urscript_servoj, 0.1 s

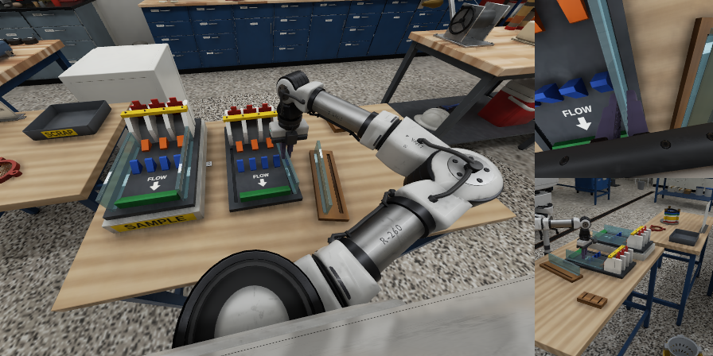R joints 75 101 -84 109 -76 94 34, 674 -158 76, -3 0 -100, 0 -100 0, 10. Torso joints 524. Base. Head -10 52. Camera 244 -14 509, 61 -11 -78, -18 -98 0
servoj([1.3140, 1.7628, -1.4593, 1.8960, -1.3351, 1.6361, 0.5964])
rq_move(233)
set_torso([0.524])
set_base([0.000, 0.000, 0.0000])
set_head([-0.1822, 0.8991])

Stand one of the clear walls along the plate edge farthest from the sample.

servoj([1.3111, 1.7627, -1.4598, 1.8927, -1.3349, 1.6365, 0.5942])
rq_move(254)
